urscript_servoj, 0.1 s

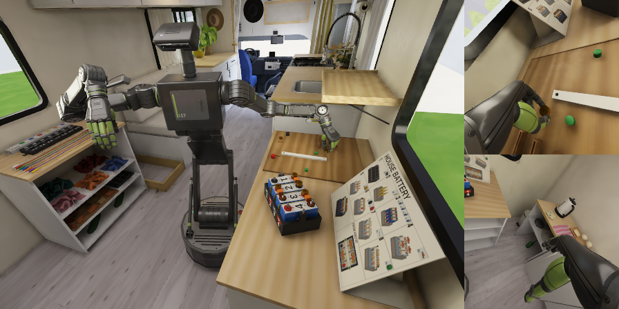R joints 86 63 -46 129 -92 95 -139, 379 -209 383, 0 -1 -100, 92 39 0, 96, tips 15 -12 123, 21 106 124, 4 106 125, -13 107 122, -28 104 102. L joints -51 26 84 75 83 -70 -56, -26 703 46, 0 1 -100, -89 -45 0, 9, tips 15 -30 124, 15 -62 125, 6 -44 66, -10 -40 58, -21 -40 53. Torso joints 458. Base. Camera 1005 282 726, -82 -10 -56, -7 100 -7
servoj([1.4963, 1.0921, -0.8108, 2.2518, -1.6026, 1.6584, -2.4290]) # right
rq_move(0) # right
set_thumb([0.015, -0.012, 0.123]) # right
set_index([0.021, 0.106, 0.124]) # right
set_middle([0.004, 0.106, 0.125]) # right
set_ring([-0.013, 0.107, 0.122]) # right
set_little([-0.028, 0.104, 0.102]) # right
servoj([-0.8913, 0.4591, 1.4641, 1.3135, 1.4481, -1.2132, -0.9709]) # left
rq_move(232) # left
set_thumb([0.015, -0.030, 0.124]) # left
set_index([0.015, -0.062, 0.125]) # left
set_middle([0.006, -0.044, 0.066]) # left
set_ring([-0.010, -0.040, 0.058]) # left
set_little([-0.021, -0.040, 0.053]) # left
set_torso([0.458])
set_base([0.000, 0.000, 0.0000])

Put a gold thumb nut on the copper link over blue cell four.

servoj([1.4966, 1.0923, -0.8102, 2.2508, -1.6018, 1.6585, -2.4298]) # right
servoj([-0.8727, 0.3259, 1.4871, 1.5619, 1.3768, -1.2596, -0.8507]) # left
rq_move(255) # left
set_thumb([0.016, -0.043, 0.120]) # left
set_index([0.017, -0.049, 0.121]) # left
set_middle([0.006, -0.044, 0.064]) # left
set_little([-0.021, -0.041, 0.051]) # left
